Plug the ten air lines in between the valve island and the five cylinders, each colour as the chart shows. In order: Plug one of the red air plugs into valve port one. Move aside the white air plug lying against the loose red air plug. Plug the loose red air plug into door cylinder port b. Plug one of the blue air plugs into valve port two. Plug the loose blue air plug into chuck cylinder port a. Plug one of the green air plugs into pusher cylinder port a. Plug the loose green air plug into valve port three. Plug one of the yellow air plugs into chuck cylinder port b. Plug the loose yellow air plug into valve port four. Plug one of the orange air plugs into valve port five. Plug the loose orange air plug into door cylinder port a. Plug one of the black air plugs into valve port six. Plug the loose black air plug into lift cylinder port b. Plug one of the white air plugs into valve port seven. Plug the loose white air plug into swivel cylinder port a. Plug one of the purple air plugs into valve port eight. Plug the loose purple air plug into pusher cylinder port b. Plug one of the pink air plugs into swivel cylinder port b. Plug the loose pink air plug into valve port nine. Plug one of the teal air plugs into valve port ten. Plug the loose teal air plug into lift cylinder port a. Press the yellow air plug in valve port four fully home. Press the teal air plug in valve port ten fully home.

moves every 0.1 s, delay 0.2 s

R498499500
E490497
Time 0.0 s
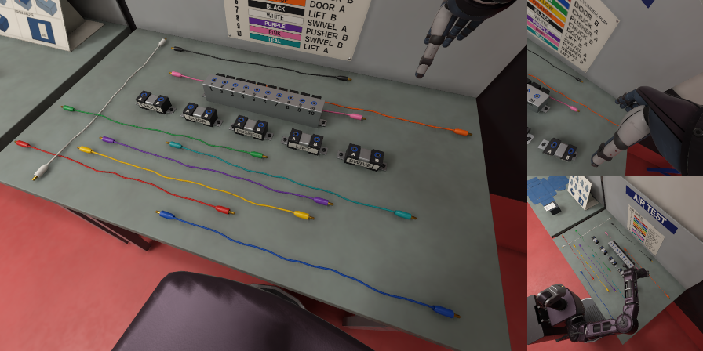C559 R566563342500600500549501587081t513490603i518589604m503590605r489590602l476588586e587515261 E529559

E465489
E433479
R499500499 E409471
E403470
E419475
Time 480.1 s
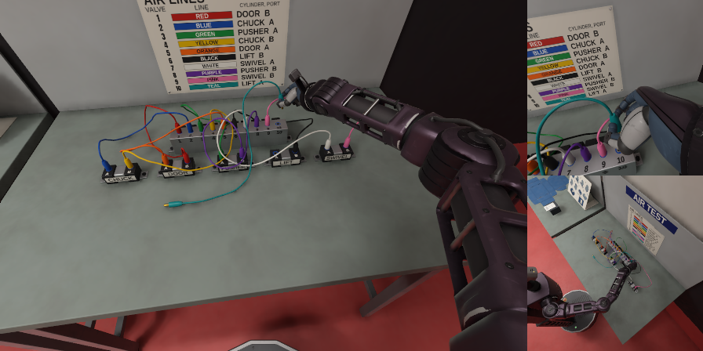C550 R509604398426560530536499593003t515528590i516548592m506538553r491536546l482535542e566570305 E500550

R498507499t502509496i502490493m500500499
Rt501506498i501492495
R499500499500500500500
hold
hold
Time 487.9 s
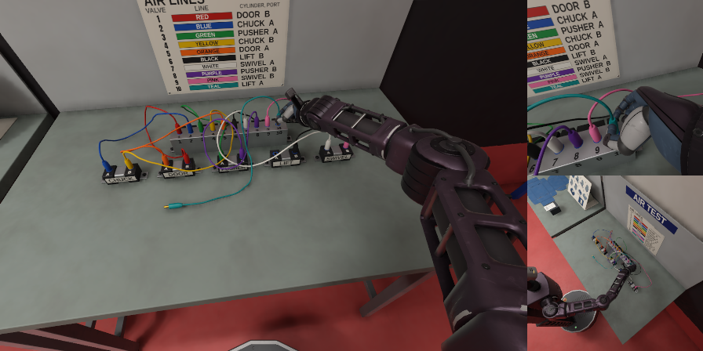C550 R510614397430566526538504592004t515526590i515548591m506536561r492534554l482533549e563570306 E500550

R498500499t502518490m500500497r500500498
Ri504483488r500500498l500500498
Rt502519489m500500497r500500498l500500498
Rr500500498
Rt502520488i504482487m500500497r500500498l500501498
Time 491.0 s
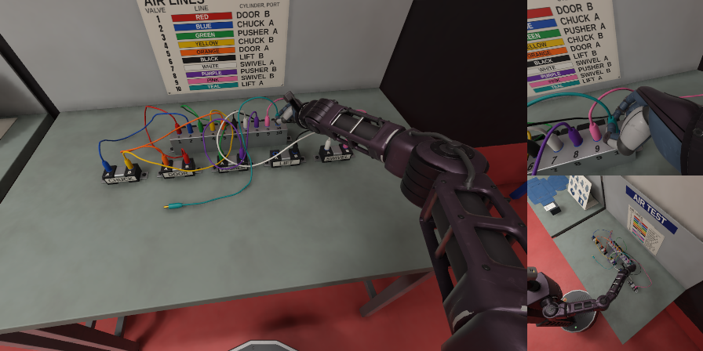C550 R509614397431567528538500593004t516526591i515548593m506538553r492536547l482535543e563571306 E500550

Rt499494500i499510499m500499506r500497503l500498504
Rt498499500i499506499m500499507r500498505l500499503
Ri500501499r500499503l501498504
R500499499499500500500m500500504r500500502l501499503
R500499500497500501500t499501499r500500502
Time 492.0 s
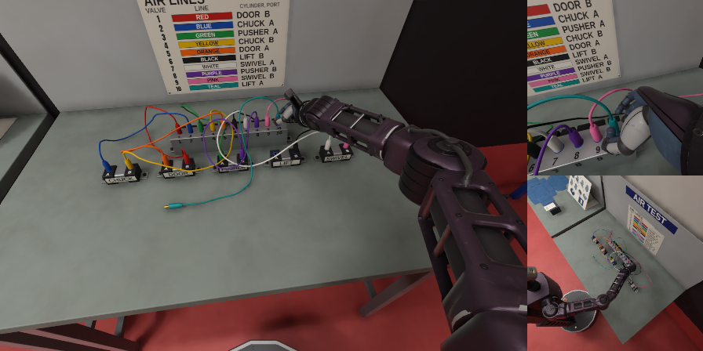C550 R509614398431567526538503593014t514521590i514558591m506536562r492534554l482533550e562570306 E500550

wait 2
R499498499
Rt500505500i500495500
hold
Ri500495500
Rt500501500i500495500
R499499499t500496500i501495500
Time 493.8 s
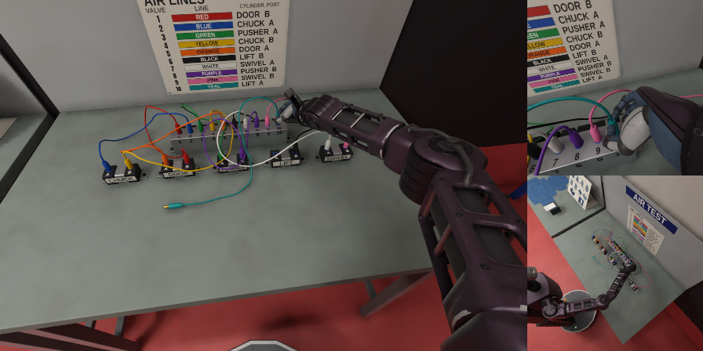C550 R509614398430567526538503593004t515525591i517546592m506536560r492534553l482533548e562570306 E500550

Rt502517490r500500498
Rt503520488i505480484m500500497r500500498l500500498
Rt503522486i505479482r500500498l500500498
Rt503522485i505478481m500500497r500500498
Rl500501498
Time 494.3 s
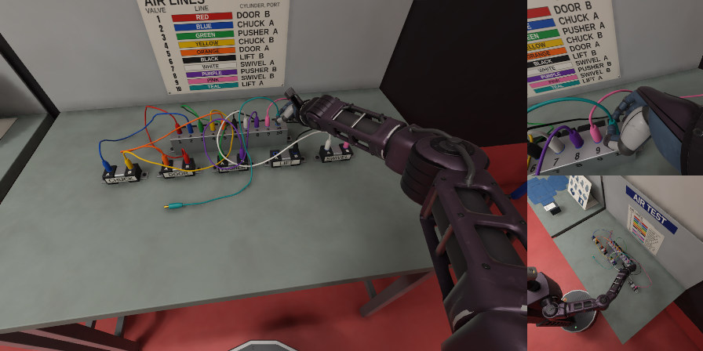C550 R510613398430567526538503593004t514525592i516546592m506536556r492533550l483533546e563570306 E500550

R499502499m500501498r499501499
R499505499e498498501
R499508499501500500500e499502499
R499511498502500499500i505478482r500501499l500501499
R499513498502500498500
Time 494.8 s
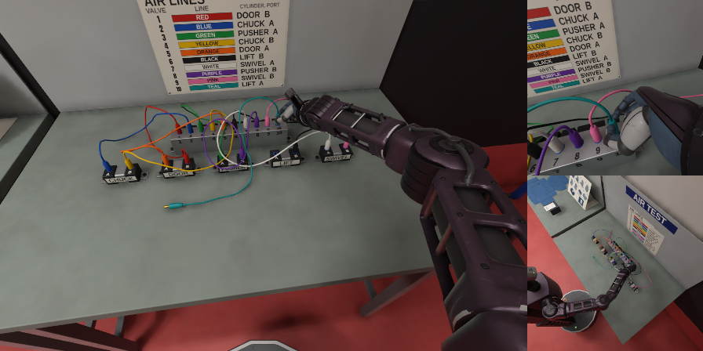C550 R510614398430566527538502593004t515525592i516546592m506537553r491534548l482534543e562569307 E500550

R498513499503500498500
R498512499502500498500
hold
hold
hold
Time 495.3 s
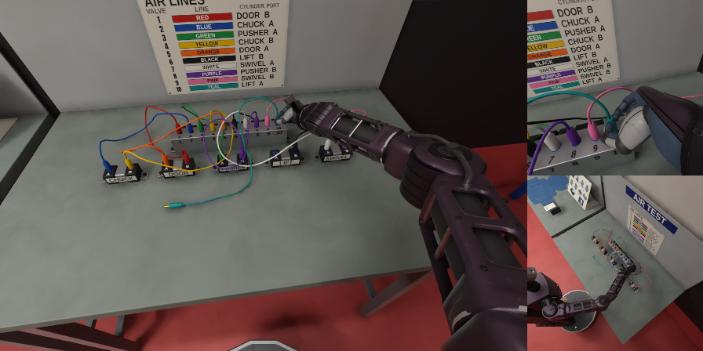C550 R510615398431566530538497592004t520525592i516546592m506537553r492535547l482535543e563572306 E500550

hold
hold
R497504499499500500500
R497502499498500500500
R497499499498500500500
R497497499498500500500
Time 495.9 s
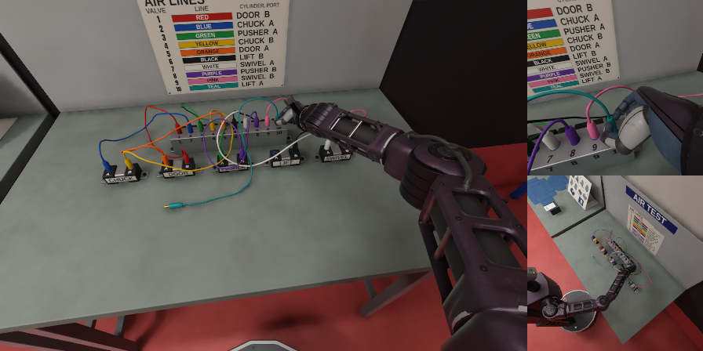C550 R510616398431566529538499592004t519525592i515546592m506537553r492535547l482535543e563572306 E500550

R497496499
hold
hold
hold
Rt499512494i503487492
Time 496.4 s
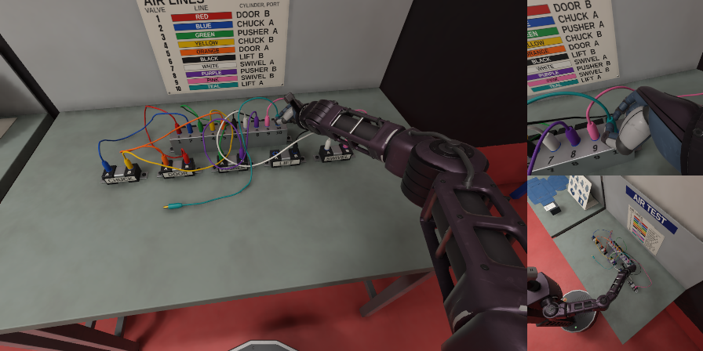C550 R510615397432567528538500592004t518525592i515546593m506537553r492535547l482535543e563571305 E500550

Rt500499500i500499500
Rt500498500i500502500
Rt501495500i500504500
Rt499491499i498513499m500499502r500500502l500499501
Rt497496499i498513498m500500505l500498504
Rt497500499i499507498m500499506r500499505
Rt498503499i500501499m500500505r500499503
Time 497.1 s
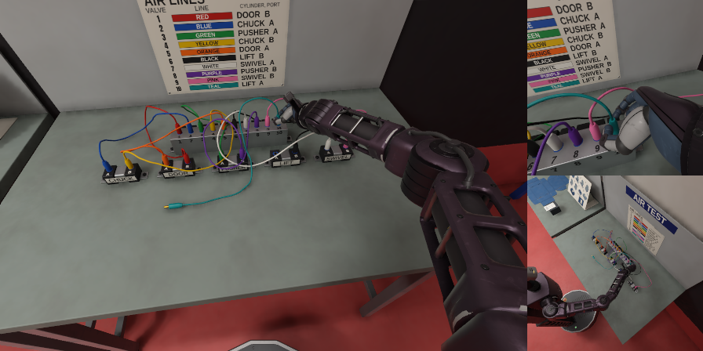C550 R510615397431567528538500592012t518520592i515552593m506537553r492535548l482535543e563571306 E500550

R499499500499500500500m499500504l500500504
R499497501498500501500t499501500i500499500m499500503r500500502
R499496501497500501500
Rm500500501r500500502l501500501
R499498499r500500502
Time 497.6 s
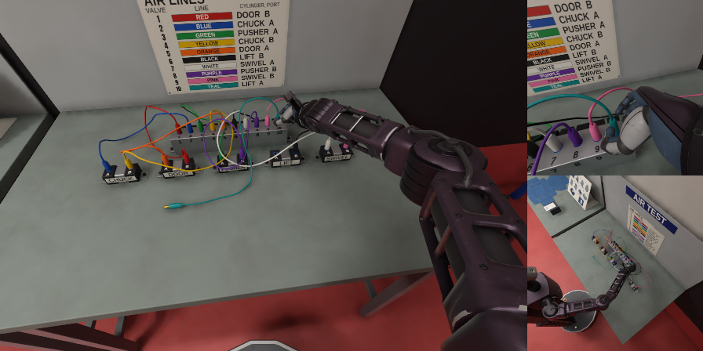C550 R510615398431567527538502592015t515521590i514558591m505537561r492534552l482533549e562570306 E500550

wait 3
Ri500501500
hold
R501497498
R505492496
R510482494500499500500e515487498
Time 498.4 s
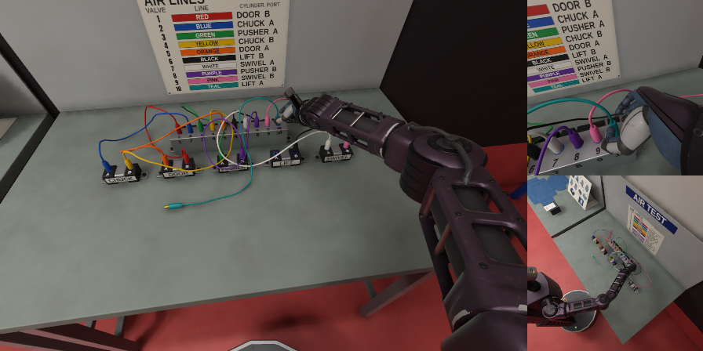C550 R510614398431567526538504592015t515521591i514559591m505536562r492534555l482533550e562569306 E500550

R513472492500498499500e520480496
R509460492500494496500e518474496
R501451492500489493500e510468499
R494449493500487492500
R492454494501488493500
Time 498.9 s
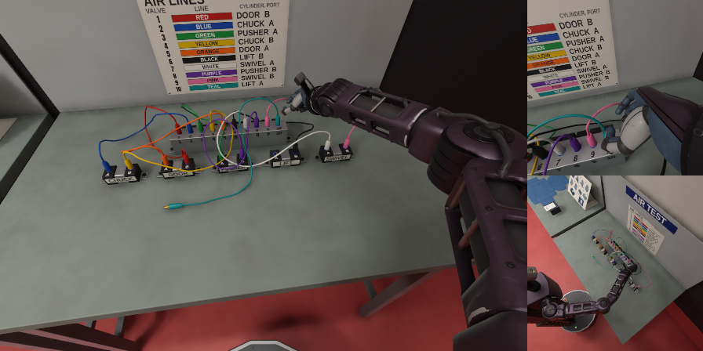C550 R514599395432570521531502595015t515521591i514559591m505536562r492534555l482533550e569559305 E500550

R494469496500492495500
R497484498500496498500
hold
hold
hold
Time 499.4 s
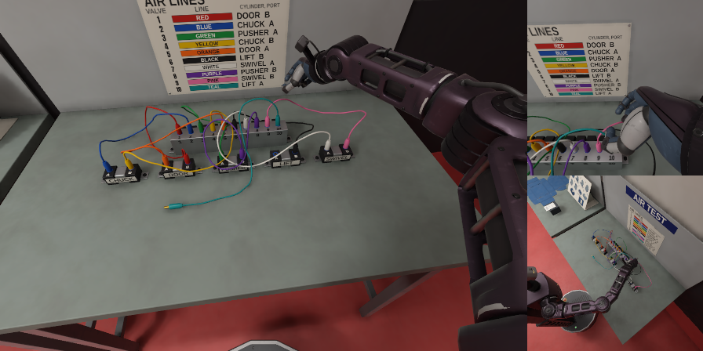C550 R512586393435575513520500598015t515521591i514559591m505536562r492534555l482533550e569553305 E500550

hold
R489499490500498499500
R479499481500497498500
R467499470500496497500
R461499464500495497500e501489499
R457499461500494497500e496488501
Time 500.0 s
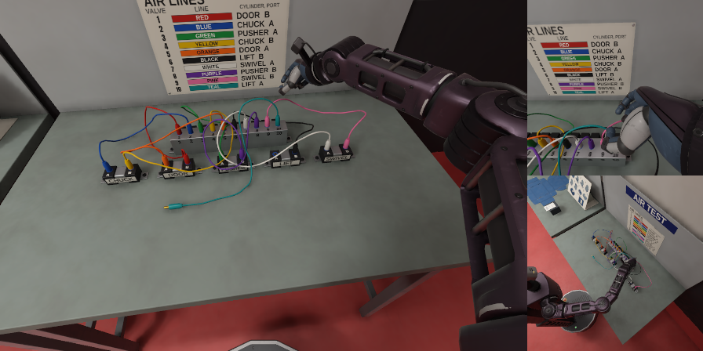C550 R507586389436576512517500599015t515521591i514559591m505536562r492534555l482533550e570551304 E500550

R456499461500494496500
R457500462500494496500
R458500462500494497500
R457499461500494497500
R457499461500495497500e480493506
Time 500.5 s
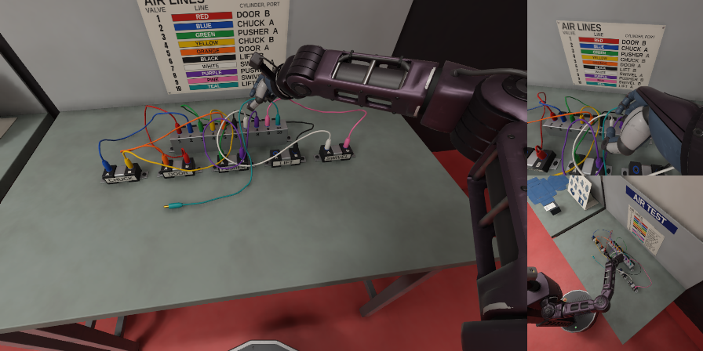C550 R487586370440579506508498600015t515521591i514559591m505536562r492534555l482533550e567546306 E500550

R457499461500494496500
R457500462500494496500
R458503462500494496500
R460509464500494496500
R465520469500493496500e473504505
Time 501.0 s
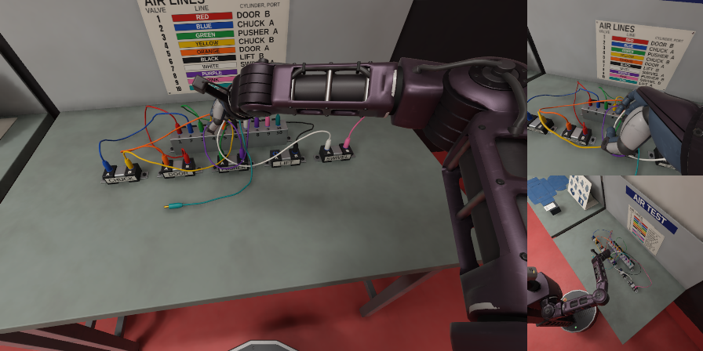C550 R469586354444583502499498600015t515521591i514559591m505536562r492534555l482533550e558544308 E500550

R471530475500493496500
R480538482500493496500
R487542488499493496500
R491544492500494496500e488525502
R492545493500494497500
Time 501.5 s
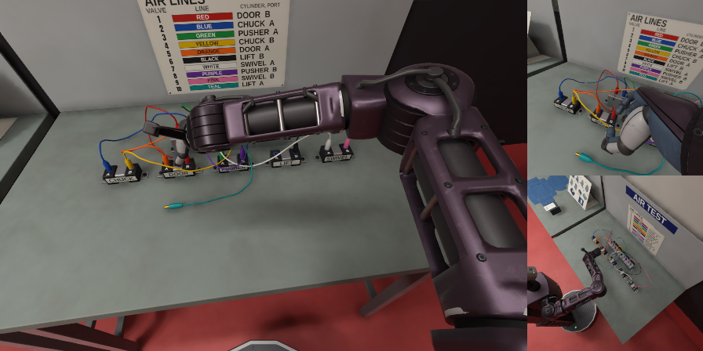C550 R453599339450587495487498599015t515521591i514559591m505536562r492534555l482533550e544551311 E500550

R493545494500494497500
R493543494500494497500e488523499
R495534495501496497500e488517499
R496523496501497498500e491511499
R498511498e497508499
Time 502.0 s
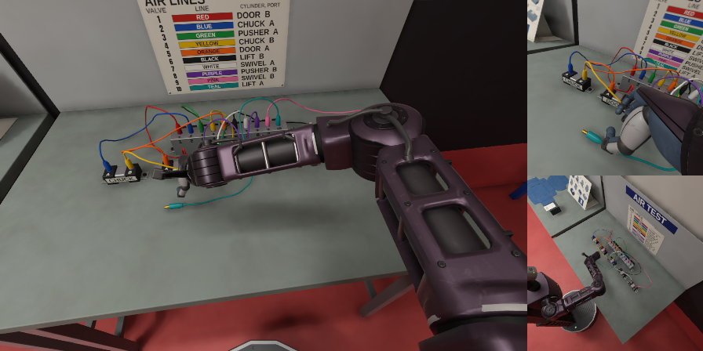C550 R450619337455589490478500597015t515521591i514559591m505536562r492534555l482533550e540561311 E500550

hold
hold
hold
hold
hold
hold
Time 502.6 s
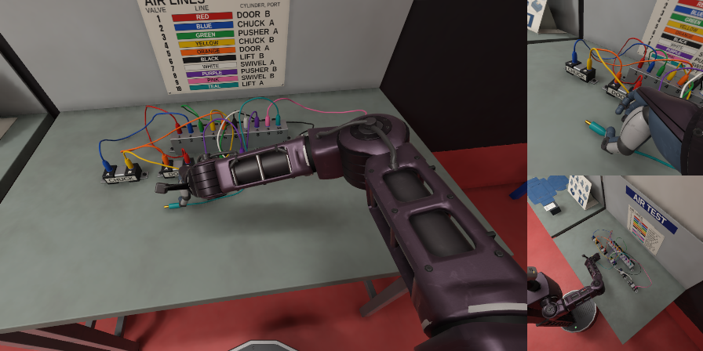C550 R449625336457590489475500597015t515521591i514559591m505536562r492534555l482533550e538564311 E500550

R496506498
R493512497
R490518496
R490520496
R491518497
R494514498
R496509498
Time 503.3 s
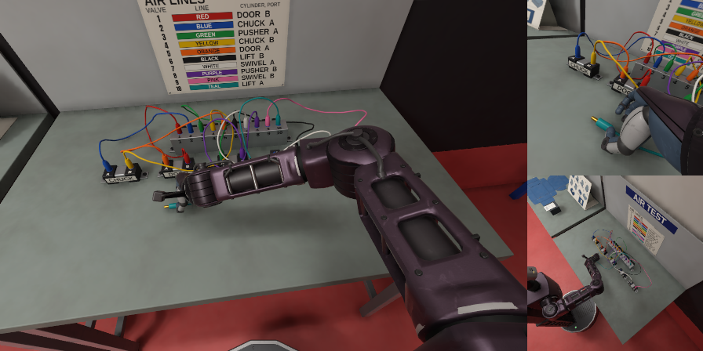C550 R445632335457590489475500597015t515521591i514559591m505536562r492534555l482533550e533571309 E500550

R498505499
R499502499
Rt499499500
Rt500505500i501495500
hold
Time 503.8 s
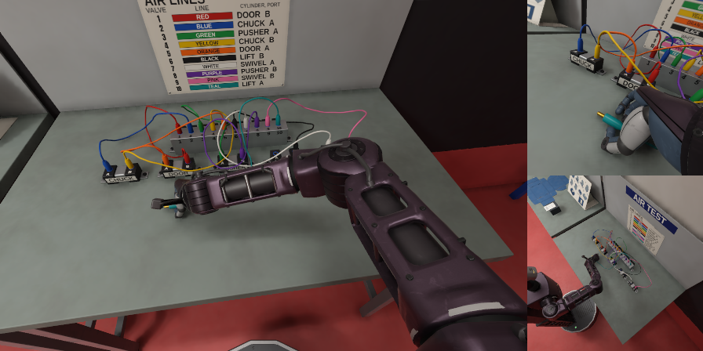C550 R444636335457590489475500597015t515521590i514559591m505536562r492534555l482533550e532573309 E500550

Rt500504500i500495500
Ri500495500
Rt499501500i500495500
Rt499502500i500495500
Rt499503500i500495500
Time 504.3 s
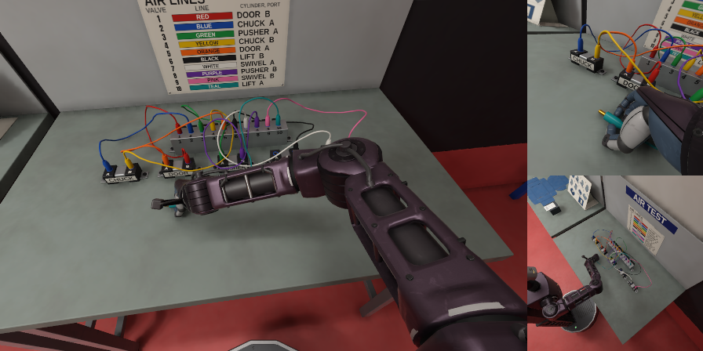C550 R444636334457590489475500597007t515525590i515552592m505536562r492534555l482533550e532573309 E500550

Rt499499500i500499500
Rt500504498i501495497m500500499r500500499l500500499
Rt501510495i502491494m500500497r500500498l500500498
Rt502514493i503488492r500500497
Rt501508496i502492496m500500497l501500498
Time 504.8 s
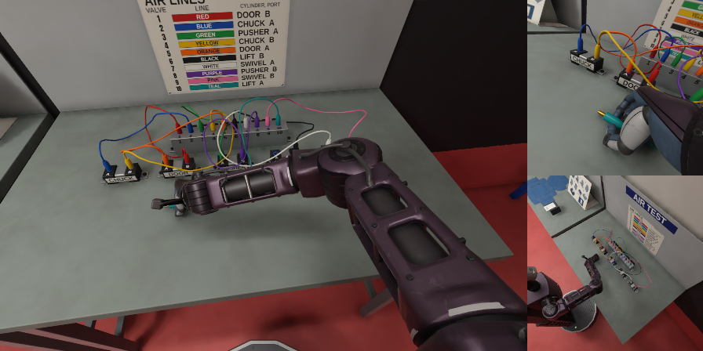C550 R444636334457590489475500597004t515526590i515548591m505536561r492534554l482533549e532573309 E500550

Rt500505498i501495498m500500497r500500498l501500498
Rt500505499r500500498
Rm500500497r500500498l500500498
Rr500500498l500500498
hold
